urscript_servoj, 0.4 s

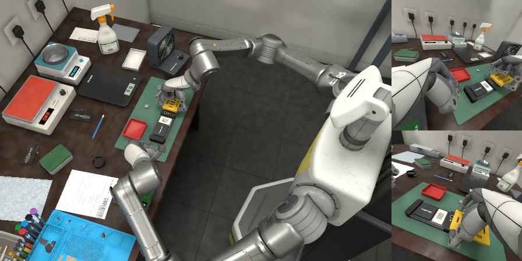R joints 64 38 -42 96 -123 74 -125, 650 13 43, -6 34 -94, 98 20 1, 33, tips 14 17 126, 16 84 127, 7 49 67, -11 47 60. L joints 31 52 -6 106 -107 68 -133, 614 200 74, 2 -69 -72, -100 -3 0, 0, tips 23 -48 87, 18 -53 135, 6 -47 80, -11 -44 71. Torso joints 479. Camera 191 632 1109, 26 -46 -85, -86 -51 1
servoj([1.1199, 0.6560, -0.7328, 1.6672, -2.1453, 1.2900, -2.1790]) # right
rq_move(173) # right
set_thumb([0.014, 0.017, 0.126]) # right
set_index([0.016, 0.084, 0.127]) # right
set_middle([0.007, 0.049, 0.067]) # right
set_ring([-0.011, 0.047, 0.060]) # right
servoj([0.5387, 0.9008, -0.1067, 1.8457, -1.8600, 1.1909, -2.3168]) # left
rq_move(255) # left
set_thumb([0.023, -0.048, 0.087]) # left
set_index([0.018, -0.053, 0.135]) # left
set_middle([0.006, -0.047, 0.080]) # left
set_ring([-0.011, -0.044, 0.071]) # left
set_torso([0.479])

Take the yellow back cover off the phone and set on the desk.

servoj([1.0670, 0.6773, -0.7496, 1.6694, -2.1631, 1.2391, -2.1962]) # right
rq_move(210) # right
set_thumb([0.016, 0.050, 0.117]) # right
set_index([0.021, 0.054, 0.116]) # right
set_middle([0.007, 0.048, 0.068]) # right
set_ring([-0.011, 0.046, 0.060]) # right
servoj([0.5397, 0.9005, -0.1079, 1.8402, -1.8577, 1.1918, -2.3214]) # left
set_index([0.018, -0.052, 0.135]) # left
set_ring([-0.011, -0.044, 0.072]) # left
